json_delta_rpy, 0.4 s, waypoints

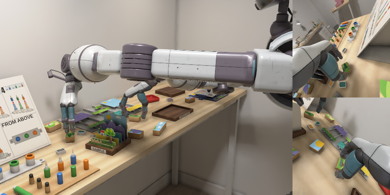R 741 -96 36, 1 -1 -100, 100 7 0, 65, tips 21 15 153, 30 101 155, 6 101 155. L 900 197 71, 0 0 -100, 50 -87 0, 59, tips 21 -19 153, 30 -98 155, 6 -98 154. Base. Camera 150 1229 571, 36 -89 -30, -93 -37 0

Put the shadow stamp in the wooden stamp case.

{"right": {"position": {"x": -0.5, "y": 0.1, "z": -5.4}, "grip": 0.54, "thumb": {"thumb_x": 0.0, "thumb_y": 1.0, "thumb_z": 0.0}, "index": {"index_x": 0.0, "index_y": -1.0, "index_z": 0.0}, "middle": {"middle_x": 0.0, "middle_y": -2.0, "middle_z": 0.0}}, "left": {"position": {"x": -0.1, "y": 0.0, "z": 0.2}, "grip": 0.50, "thumb": {"thumb_x": 0.1, "thumb_y": 0.8, "thumb_z": 0.3}, "index": {"index_x": 0.0, "index_y": -0.2, "index_z": 0.0}, "middle": {"middle_x": 0.0, "middle_y": -0.2, "middle_z": 0.1}}, "base": {"forward": -0.2, "left": -0.2, "turn_left": 0.0}}
